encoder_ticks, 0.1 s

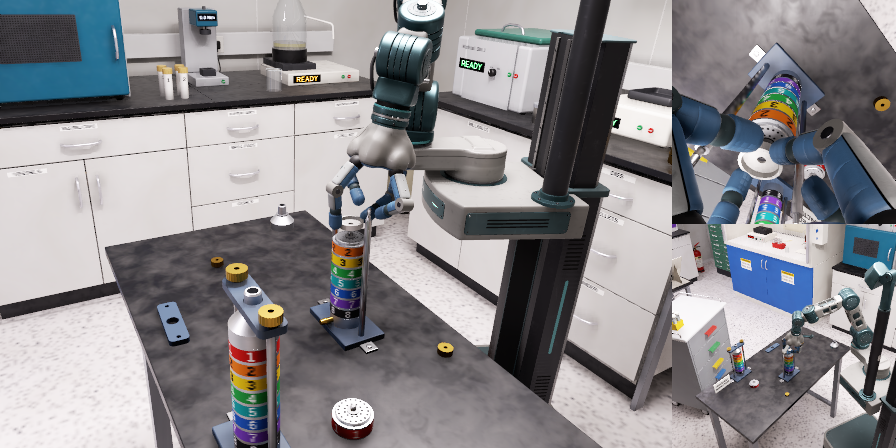R joints 1 -76 16 100 15 56 -51, 383 378 203, 17 7 -98, -40 92 0, 47, tips 0 -33 128, -4 0 147, 0 33 127, -58 0 159. Torso joints 579. Base. Camera 539 1201 573, -11 -90 -42, -99 11 4
2055,1180,2229,3189,2223,2687,1466,47,0,-33,128,-4,0,147,0,33,127,-58,0,159,579,0,0,2048

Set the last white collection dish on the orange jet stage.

2057,1168,2232,3207,2234,2659,1470,47,0,-33,128,-8,0,144,0,33,127,-54,0,159,579,0,0,2048
